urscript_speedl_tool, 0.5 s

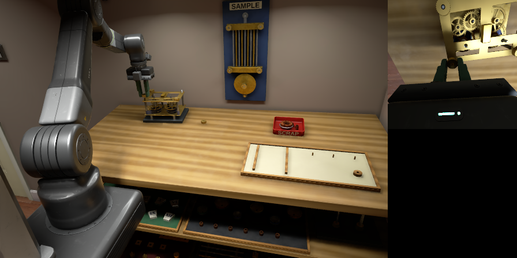R -261 455 1213, 0 100 -1, 97 0 -25, 22. Base. Camera 592, -4 47 88, 100 8 0

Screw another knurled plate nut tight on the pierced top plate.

speedl(in_tool([-0.001, -0.001, 0.023, 0.00, 0.00, 0.00]), a=5)
rq_move(255)
set_base([0.000, 0.000, 0.000])
